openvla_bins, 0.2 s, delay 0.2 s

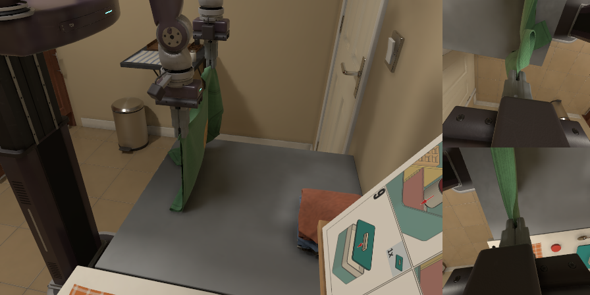R -94 -39 751, -1 84 54, 98 11 -16, 5. L -29 -247 936, -1 84 54, -98 -12 16, 3. Base. Camera 1424, 1 -84 -54

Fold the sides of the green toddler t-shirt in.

130 129 129 128 128 128 19 130 130 129 128 128 128 2 128 128 128
